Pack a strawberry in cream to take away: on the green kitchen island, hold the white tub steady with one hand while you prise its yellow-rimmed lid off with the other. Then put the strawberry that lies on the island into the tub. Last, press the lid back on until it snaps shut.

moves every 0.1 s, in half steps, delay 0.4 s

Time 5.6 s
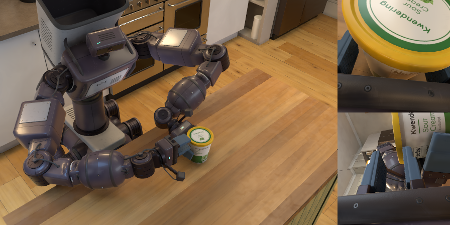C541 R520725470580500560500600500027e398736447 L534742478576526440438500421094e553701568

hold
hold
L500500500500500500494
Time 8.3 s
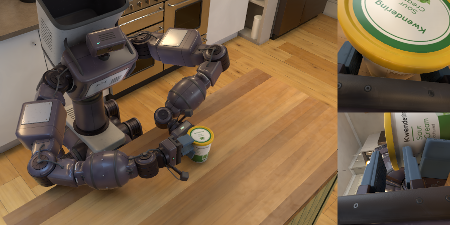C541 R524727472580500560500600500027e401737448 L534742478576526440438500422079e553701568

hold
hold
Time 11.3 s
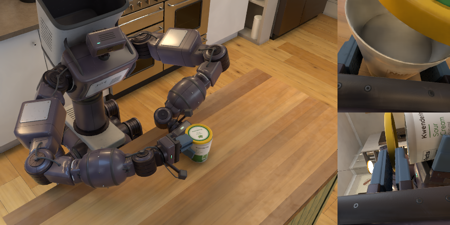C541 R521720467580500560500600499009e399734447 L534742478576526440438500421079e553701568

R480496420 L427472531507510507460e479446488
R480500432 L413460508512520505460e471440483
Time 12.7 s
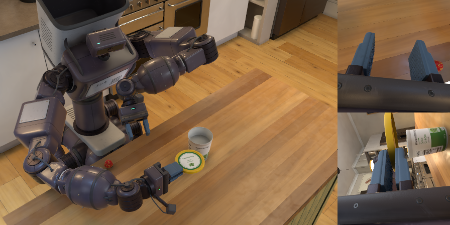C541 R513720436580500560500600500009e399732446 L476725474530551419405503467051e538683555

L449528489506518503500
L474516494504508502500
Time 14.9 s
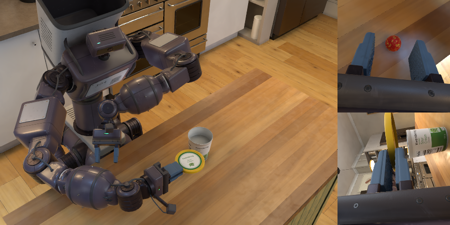C541 R513719436580500560500600500009e399732446 L451737454503560420400500496051e521693539

hold
L500498502
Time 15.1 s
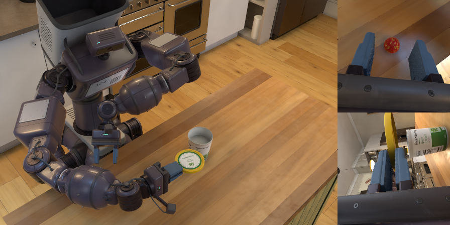C541 R513720436580500560500600500009e399732447 L451738454503560420400500496051e520694539

hold
hold
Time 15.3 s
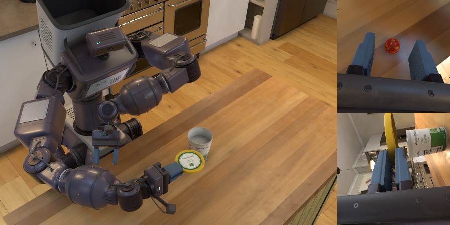C541 R513720436580500560500600500009e399732446 L451738454503560420400500496051e520694539

hold
L499514490500502500497
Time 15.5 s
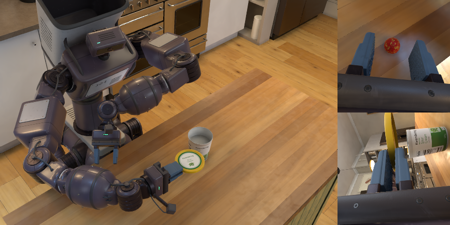C541 R513720436580500560500600500009e399732447 L451738454503560420400500496051e520694539

L500530482500502500496
L500538478500500500500
L500536478500500500497
L498532480
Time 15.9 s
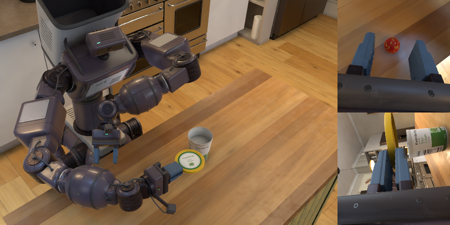C541 R513720436580500560500600500009e399732447 L451737454503560420400500496051e521694539

L500528484500500500497e489514491
L499516490
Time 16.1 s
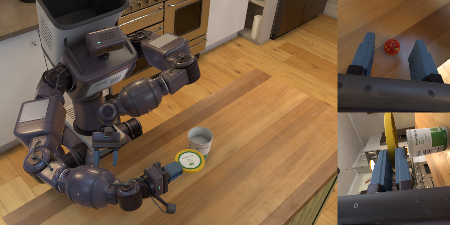C541 R513720436580500560500600500009e399732447 L451740452502560420400500497047e520696538

L500506496498500500497
hold
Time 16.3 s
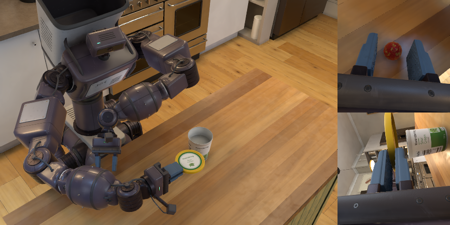C541 R513720436580500560500600500009e399732446 L451744450502560420400500497044e519699537

L502500500500500500497
hold
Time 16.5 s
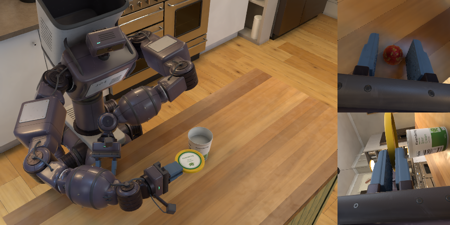C541 R513720436580500560500600500009e399732446 L451747448502560420400500497041e518701536

L500500500500500500497
hold
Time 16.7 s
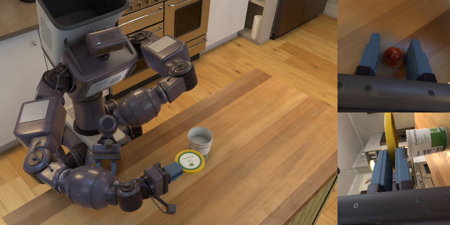C541 R513720436580500560500600500009e399732446 L451748447502560420400500497038e518701535

L500498500500500500497
hold
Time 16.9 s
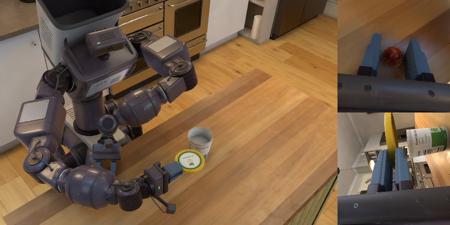C541 R513719436580500560500600500009e399732446 L451748448502560420400500497035e518701535

L500500500
hold
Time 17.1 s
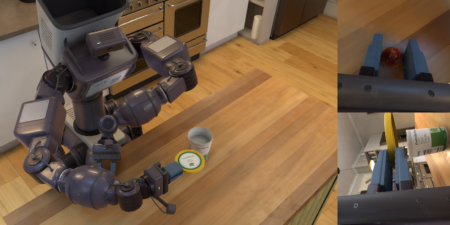C541 R513720436580500560500600500009e399732446 L451748447502560420400500497032e518701535

hold
L518470506506500501497
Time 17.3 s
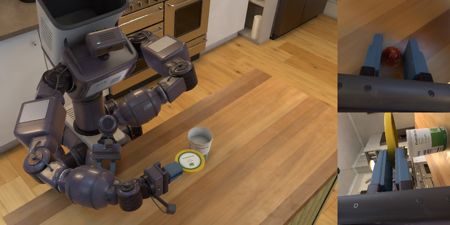C541 R513720436580500560500600500009e399732446 L451748448502560420400500497031e518701535

L541442514512500499496
L566428522516500500508
L580438530520500500500e554448549
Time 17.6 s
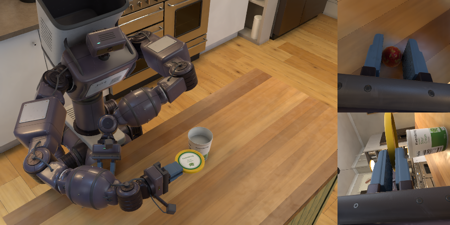C541 R513720436580500560500600500009e399732446 L451748448502560420400500497030e518701535

L591448531520500502500e559454556
L597456533520500502500
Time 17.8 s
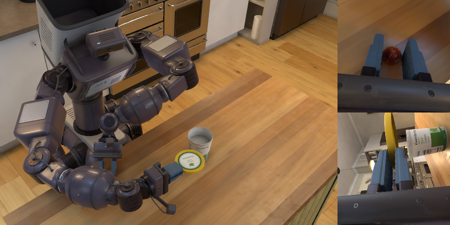C541 R513720435580500560500600500009e399732446 L453744448502562422400500497030e519700536

L599458534520500500500
L599456534520500500500
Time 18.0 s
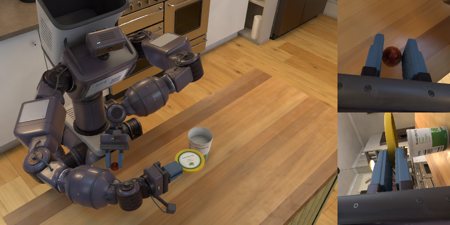C541 R512719436580500560500600500009e399732446 L460737451502567426400500497029e523694540

L599456534518500500500
L601458534518500500500
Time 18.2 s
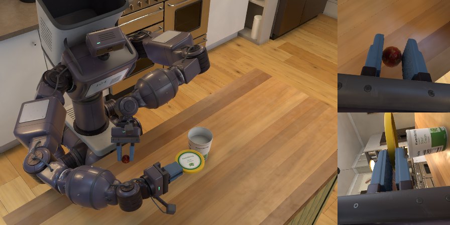C541 R513720436580500560500600500009e399732446 L470732455502572431400500497029e529689546

L601460534520500500500e535482552
L601464534520500500500e529482549
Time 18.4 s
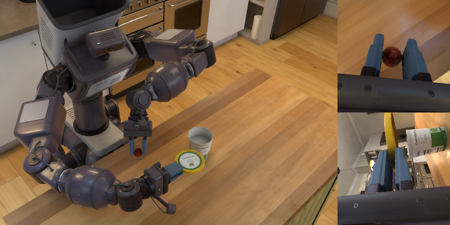C541 R513720436580500560500600500009e399732446 L481727458502577436400500497030e536687552

L603472536520500500500
L605486536520500500500
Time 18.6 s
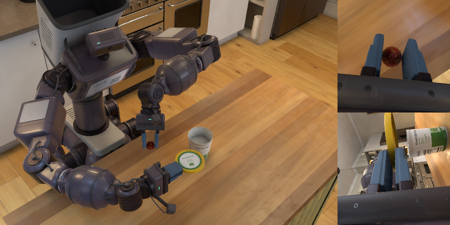C541 R513720436580500560500600500009e399732446 L492722462501581441400500497030e541685558

L603506534518500500500
L593520531518500500500
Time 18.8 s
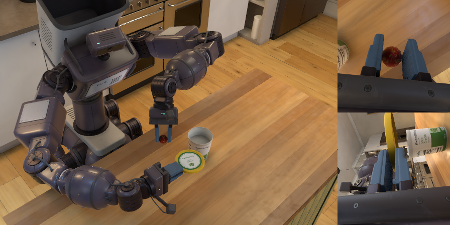C541 R513720436580500560500600500009e399732446 L502718466501585448400500498030e545683564

L572520525514500499500
L549512517510498499500
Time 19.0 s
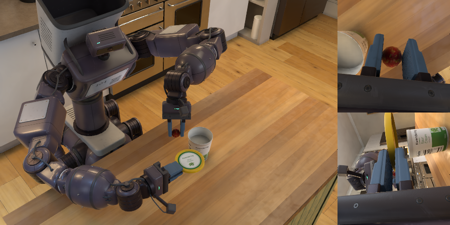C541 R513719436580500560500600500009e399732446 L513715470501589454400500498030e548682569

L525506508
L510502503
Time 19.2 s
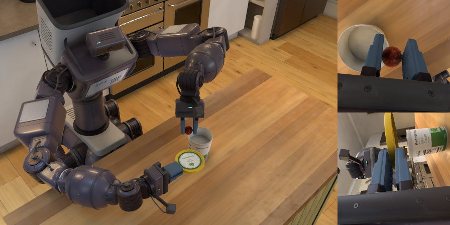C541 R513720436580500560500600500009e399732447 L524717473500592460400500498030e551683573

hold
hold
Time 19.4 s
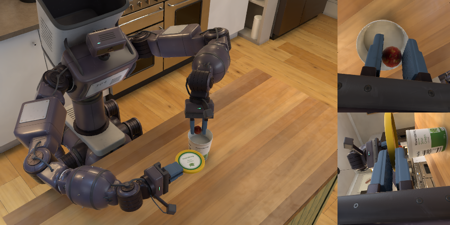C541 R513720436580500560500600500009e399732446 L531719476500593464400500498030e553685575

hold
hold
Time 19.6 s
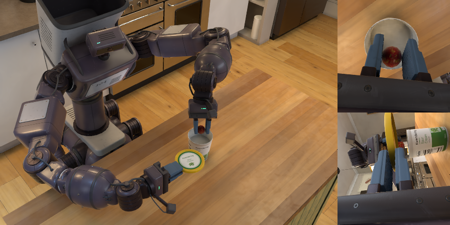C541 R513719436580500560500600500009e399732446 L533719477501594466400500497030e554686576

hold
L498502498
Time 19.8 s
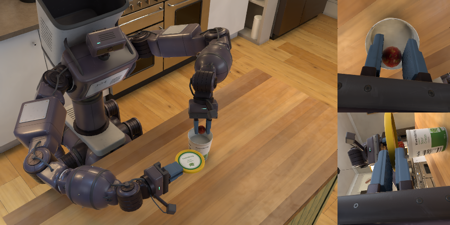C541 R513720436580500560500600500009e399732446 L533719477501594466400500497030e554686576

hold
hold
hold
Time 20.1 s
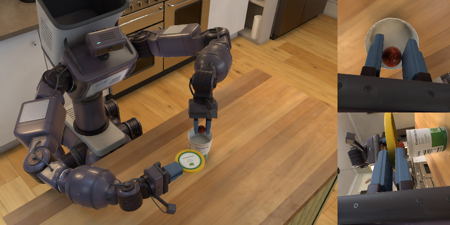C541 R513720436580500560500600500009e399732446 L533719477501594466400500497030e554686576

L500518502
L500536504
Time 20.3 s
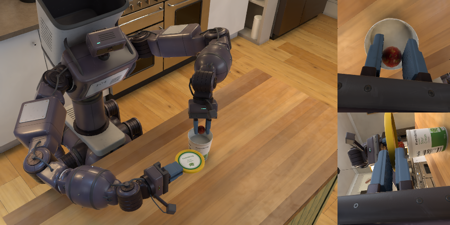C541 R513720436580500560500600500009e399732446 L533719476501594466400500497030e554686576

L502546502
L502540500
L500534500
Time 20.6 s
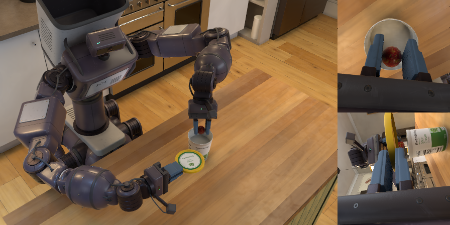C541 R513720436580500560500600500009e399732446 L533719476501594466400500497030e554686576

L500528502500500500510
L500520500500500500507
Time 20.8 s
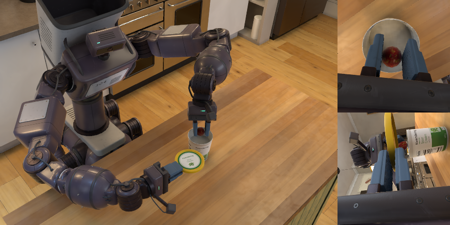C541 R513720436580500560500600500009e399732446 L533723477501594466400500497030e554687576

hold
hold
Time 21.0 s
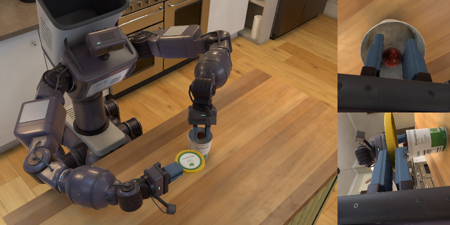C541 R513720436580500560500600500009e399732446 L533728477501594466400500497030e555689576

L500494502e498490502
L500468500e494478501
